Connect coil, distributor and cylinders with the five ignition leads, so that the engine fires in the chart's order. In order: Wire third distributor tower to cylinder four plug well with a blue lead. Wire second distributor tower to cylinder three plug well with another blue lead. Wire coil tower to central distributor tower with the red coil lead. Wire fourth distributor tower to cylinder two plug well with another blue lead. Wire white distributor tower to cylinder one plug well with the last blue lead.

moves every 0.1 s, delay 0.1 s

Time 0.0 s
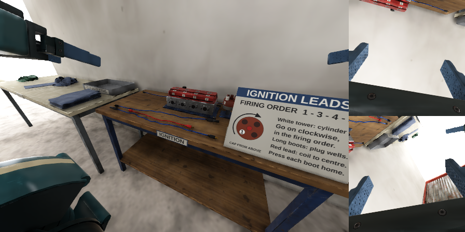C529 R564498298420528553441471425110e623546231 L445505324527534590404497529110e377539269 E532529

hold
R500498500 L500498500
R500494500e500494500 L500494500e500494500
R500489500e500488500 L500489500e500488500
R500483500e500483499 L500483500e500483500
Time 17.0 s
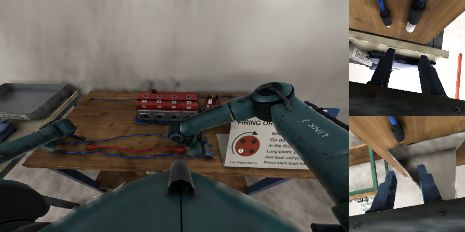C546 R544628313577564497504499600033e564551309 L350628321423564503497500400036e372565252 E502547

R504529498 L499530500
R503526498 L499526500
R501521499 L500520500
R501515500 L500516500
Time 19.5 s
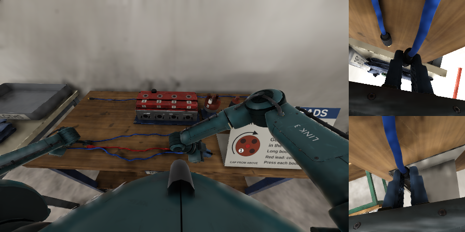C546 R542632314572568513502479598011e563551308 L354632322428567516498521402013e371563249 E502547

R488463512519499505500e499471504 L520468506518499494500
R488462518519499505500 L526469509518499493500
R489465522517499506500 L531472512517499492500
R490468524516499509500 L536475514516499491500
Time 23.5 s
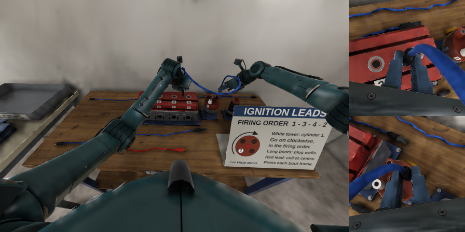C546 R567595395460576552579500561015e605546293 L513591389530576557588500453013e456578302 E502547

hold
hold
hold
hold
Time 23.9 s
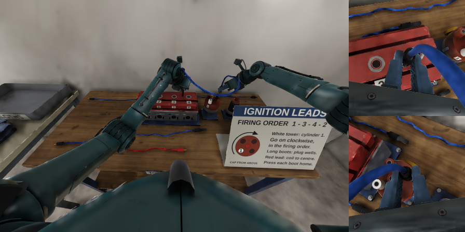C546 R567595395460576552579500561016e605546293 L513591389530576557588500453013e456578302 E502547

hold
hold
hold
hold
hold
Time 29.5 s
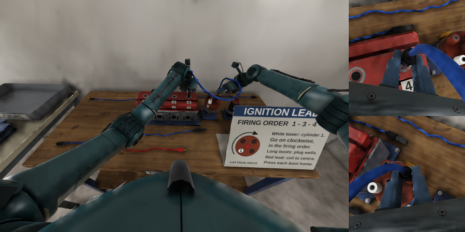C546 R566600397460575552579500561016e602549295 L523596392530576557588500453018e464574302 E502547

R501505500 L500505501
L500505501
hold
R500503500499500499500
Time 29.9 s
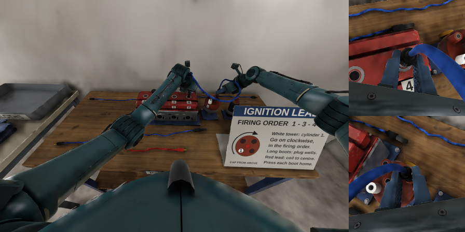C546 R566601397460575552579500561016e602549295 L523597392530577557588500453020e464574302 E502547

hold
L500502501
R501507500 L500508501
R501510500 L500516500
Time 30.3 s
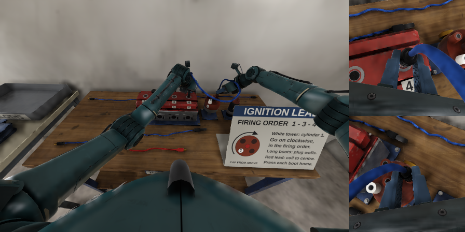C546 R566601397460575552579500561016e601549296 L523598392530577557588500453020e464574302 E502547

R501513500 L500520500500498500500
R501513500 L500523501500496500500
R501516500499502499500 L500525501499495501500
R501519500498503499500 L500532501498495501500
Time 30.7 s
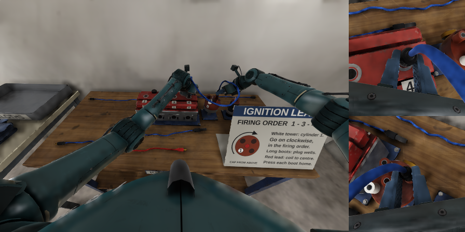C546 R567603398461574554580499560016e602551297 L523601393528575560590500457020e465576302 E502547

R501520501497498499500 L500533501497503501500
R501519501496493499500 L500529501497511502500
R501517500497498499500 L500523501497503502500
R501515500498505499500 L500519501497492502500
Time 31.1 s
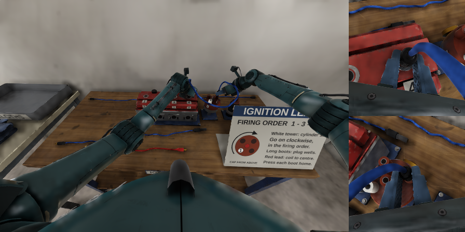C546 R567604398459574553578499562016e601552297 L523605393532574559588499453020e464578301 E502547

L501518501497498502500
R501515500497499499500 L501518501498508502500
L500518501498502501500
L500516501498491501500
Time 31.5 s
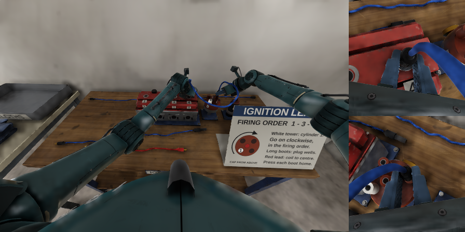C546 R567604398460574554580499561016e601552296 L523605393532575559588499453020e464578301 E502547

R501511500 L501512501498494502500
R501507500e499496503 L501507500497503502500
R501502500 L501503500498505502500
R501498500 L501499500
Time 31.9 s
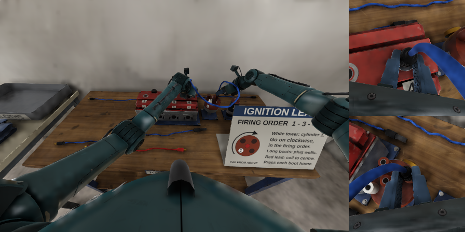C546 R566603397460575552579500561016e601550295 L523605392530576558589500454020e464577300 E502547

R501497500 L501498500499501501500
hold
R501499500 L500499500
R501500500 L500500500
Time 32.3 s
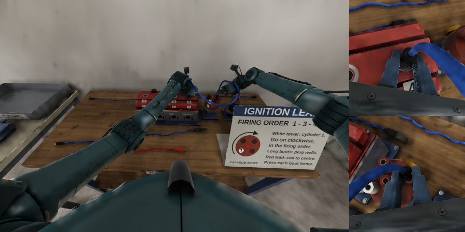C546 R566603397460576551579500561016e601549295 L523605392530576557589500454020e464577300 E502547

hold
hold
R502500500500500500510 L500501500500500501510
R501500500500500500509 L500501500500500501509
hold
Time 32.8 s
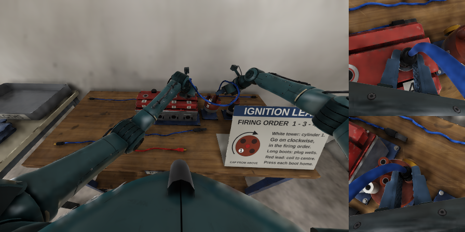C546 R567603397460576552579500561023e601550295 L523605392530576557589500454029e464577301 E502547

L500501499500500500500
R500499499 L499499498
R502496497 L498496496
R506491493 L496491492
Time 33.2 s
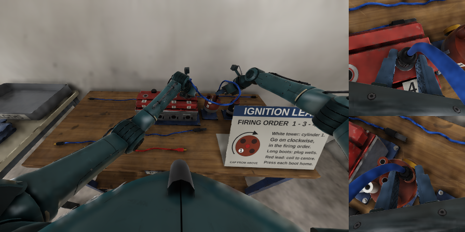C546 R567603397460576551579500561025e601550295 L523605392530576557589500454029e464577300 E502547

R508484489 L494485488
R511478486 L492481483e486509498
R513473483 L490479478
R515468481 L487479473
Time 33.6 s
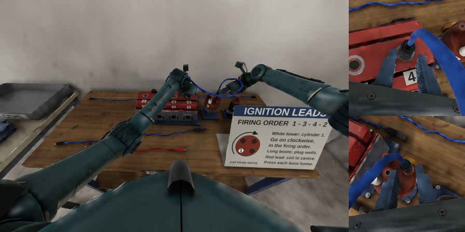C546 R571595391460576552579500561025e610545289 L520597386530576558589500454029e458581299 E502547

R516462480e522480479 L484479468
R517459478 L483478466
R517460475 L483477466
R518463472500502500500 L484476469
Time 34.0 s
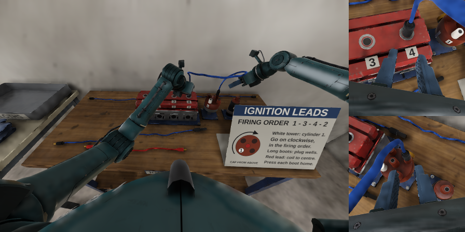C546 R578578382460576552579500561025e619536280 L513587372530576558589500454029e452587296 E502547

R519467468501506500500 L485475473
R519473464501510501500 L487475479
R520479460501512501500 L488473485499499500500
R520483458501513501500 L490472489
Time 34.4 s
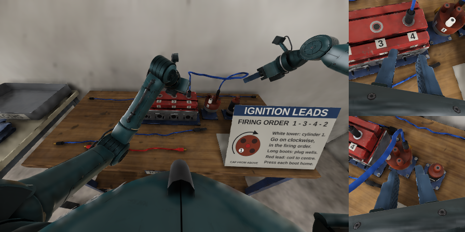C546 R586565368466575557585499552025e629533263 L507577362530576558589500454029e449587297 E502547

R519485457502514501500 L492472491500499500500
R519485457502515501500 L492473492500499500500
R519486456502515501500 L491473492
R519486457501514501500 L491473492499499500500
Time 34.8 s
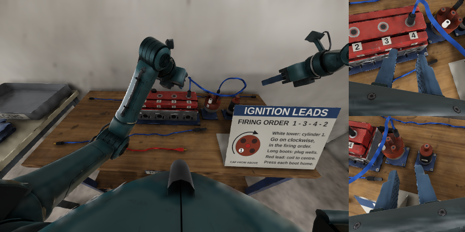C546 R594558349478572565594499533025e634535243 L503565358529576558589500455029e450582300 E502547

R519487458501513501500 L492473492500499500500
R516489465501511501500 L494478493500499500500e496484509
R511492475501508501500 L496485496e489485509
R506496487500505500500 L497493498e488489507
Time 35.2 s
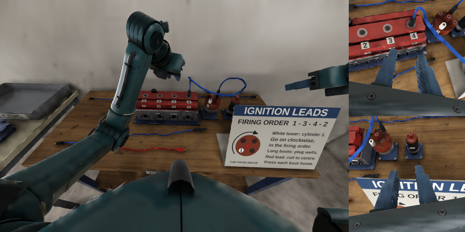C546 R601554333489571570599500515025e635538228 L500555355529576558590500456029e448576304 E502547

R502499496 L498498500
hold
R500500500
hold
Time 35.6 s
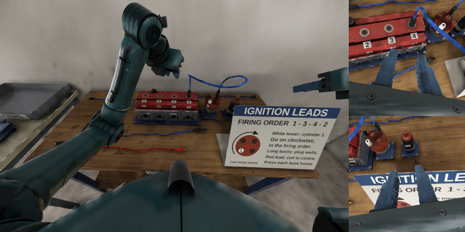C546 R602553330492571570599500512025e635538227 L499553354529576558590500456029e447574305 E502547

hold
hold
hold
hold
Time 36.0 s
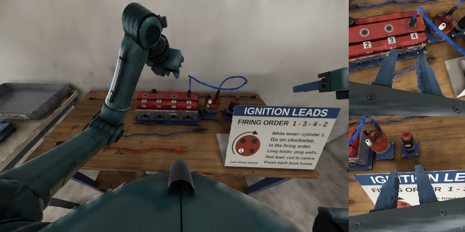C546 R602553330491571570599500512025e635538227 L499553354529576558590500456029e447574305 E502547

B500503498
B499508496
B498514492
B498519489
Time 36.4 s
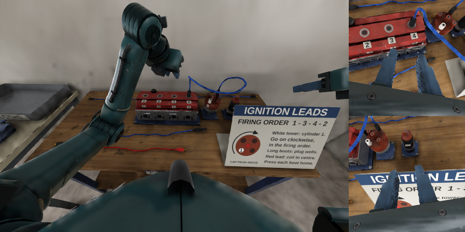C546 R602553330491571570599500513025e634538226 L499554354528576558590500456029e446574305 E502547

B498524486
B498528484
B497532482
B497535481
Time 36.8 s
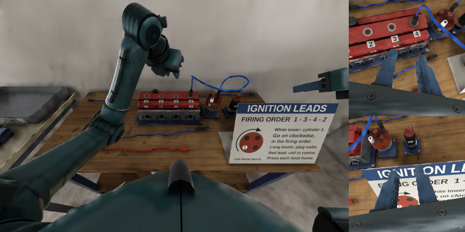C546 R602553330491571570599500513025e635538227 L499553354528576558590500456029e447574305 E502547

B497536480
B497536479
B497536479
B497536480
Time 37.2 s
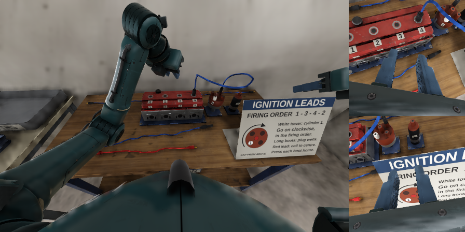C546 R602553330491571570599500513025e633538226 L499553354528576558590500456029e445574305 E502547

B497534481
B498530483
B498526485
B498522487
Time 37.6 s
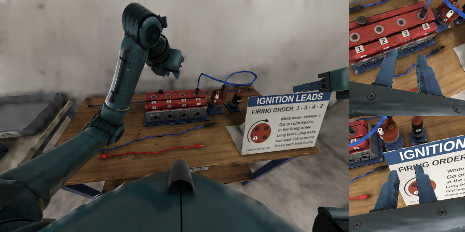C546 R602553330491571570599500512025e634538226 L499553354529576558590500456029e446574305 E502547

B498517490
B499511494
B500506497
B500503498
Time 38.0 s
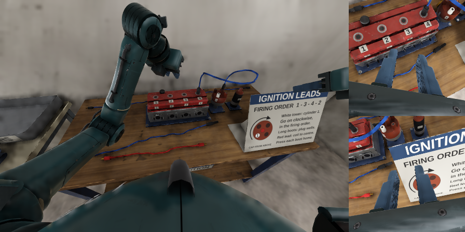C546 R602553330492571570599500512025e635538227 L499553354529576558590500456029e447574305 E502547

B498506496
B496511493
B495518490
B493523487
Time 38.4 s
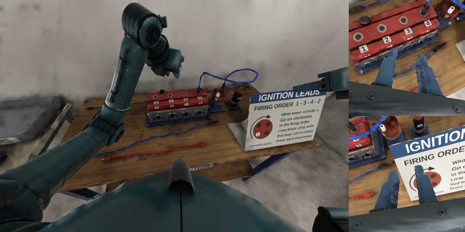C546 R602553330491571570599500513025e634538226 L499553354528576558590500456029e446574305 E502547

B492528484
B491531482
B491534481
B490536479
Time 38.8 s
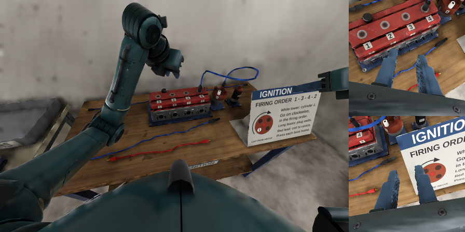C546 R602553330491571570599500513025e633538225 L499553354528576558590500456029e445574305 E502547

B489537478
B489537479
B490535480
B491533481
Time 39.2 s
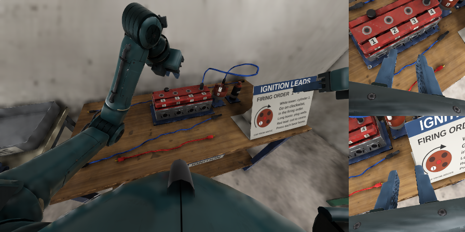C546 R602553330491571570599500513025e633538226 L499553354529576558590500456029e446574305 E502547

B492530482
B493526485
B494522487
B495517490
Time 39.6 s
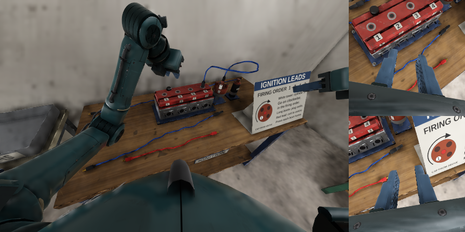C546 R602553330491571570599500513025e634538226 L499553354529576558590500456029e446574305 E502547

B497511494
B498505497
B498503498
B496506496
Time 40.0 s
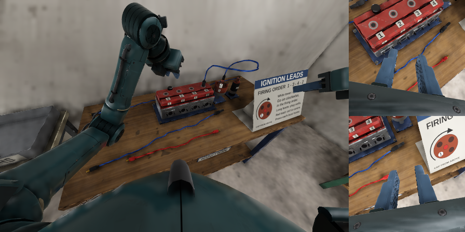C546 R602553330492571570599500512025e635538227 L499553354529576558590500456029e447574305 E502547

B493513492
B490520487
B487526484
B485530482
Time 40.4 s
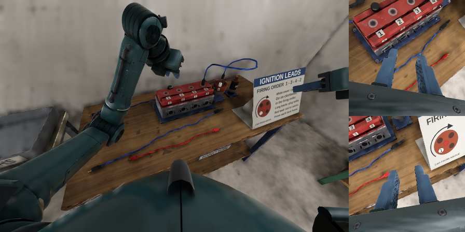C546 R602553330491571570599500513025e633538225 L499554354528576558590500456029e446574305 E502547

B483533480
B482535478
B482536477
B482536478
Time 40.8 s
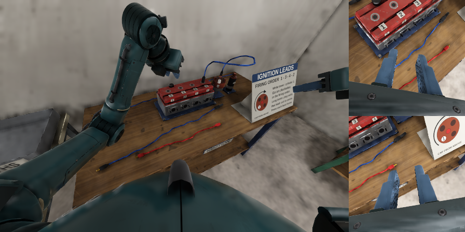C546 R602553330491571570599500513025e633538225 L499553354528576558590500456029e446574305 E502547

B482535478
B483533479
B485530481
B487526484
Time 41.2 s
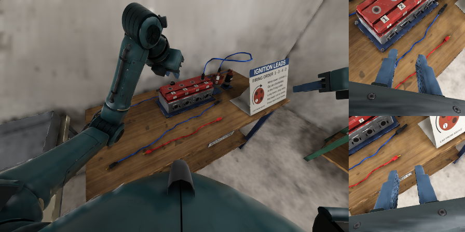C546 R602553330491571570599500513025e634538225 L499553354529576558590500456029e446574305 E502547

B490521487
B493515491
B495509495
hold
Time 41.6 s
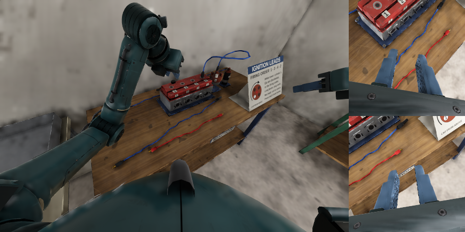C546 R602553330492571570599500512025e635538227 L499553354529576558590500456029e447574305 E502547

hold
hold
hold
hold
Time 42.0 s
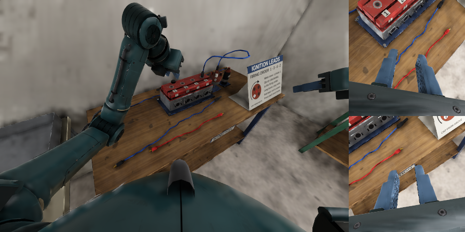C546 R602553330491571570599500512025e635538227 L499553354529576558590500456029e447574305 E502547

hold
R500502500 L500502500
R500508500e500507500 L500507500e500507500
R500514500e500515500 L500514500e500515500
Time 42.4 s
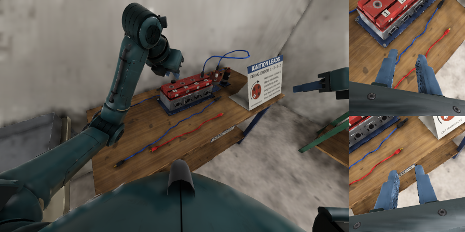C546 R602553330491571570599500513025e635539227 L499554354529576558590500456029e447575305 E502547

R500520500e500520500 L500521500e500520500
R500524500e500521499 L500525500e499524499
R500526500e500523499 L500526500e499525498
R500524500e500521499 L500523500e499523499
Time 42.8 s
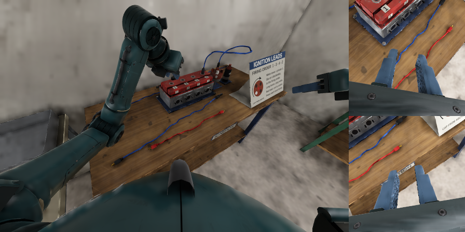C546 R602554330491571570599500513025e635539226 L499555354529576558590500456029e446577304 E502547

R501520500e500520500 L500521500e500520500
R500521500e500521500 L500521500e500521500
R500520500e500521500 L500521500e500521500
R500521500e500521500 L500520500e500521500
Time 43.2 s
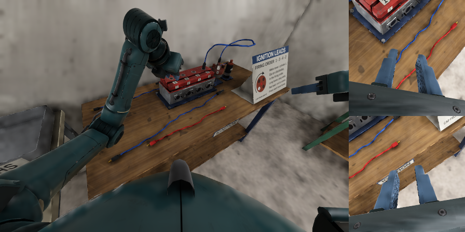C546 R602555330491571570599500513025e635539226 L499555354529576558590500456029e446577304 E502547

R500520500e500521500 L500520500e500520500
R500519500e500520500 L500519500e500519500
R500518500e500518500 L500518500e500518500
R500519500e500518500 L500518500e500519500
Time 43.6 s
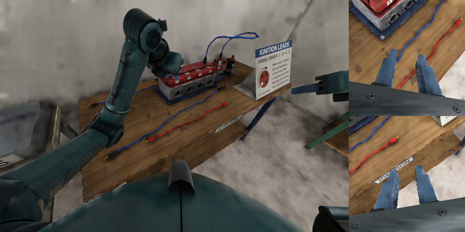C546 R602555330491571570599500513025e635539226 L499555354529576558590500456029e446577304 E502547

R500519500e500519500 L500519500e500519501
R500518500e500521501 L500518500e501519501
R500515500e500520502 L500515500e502516502
R500508500e500513502 L500509500e502510502
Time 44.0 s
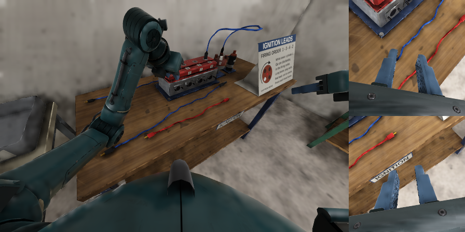C546 R602554330491571570599500512025e635539227 L499555354529576558590500456029e447576305 E502547

hold
hold
hold
hold
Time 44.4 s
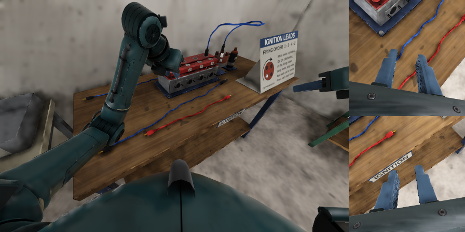C546 R602553330491571570599500513025e635538227 L499553354529576558590500456029e447574305 E502547

hold
L493502501500500500526e489500501
L484505503e475499501
L471508505e457498499
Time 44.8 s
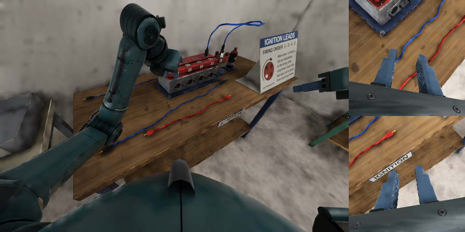C546 R602553330491571570599500513025e635538227 L496554355528576558590500456040e442574305 E502547

L460511507501500500500e443497494
L453513508501499499500e435495489
L451514508e436494483
L450514508e447498479
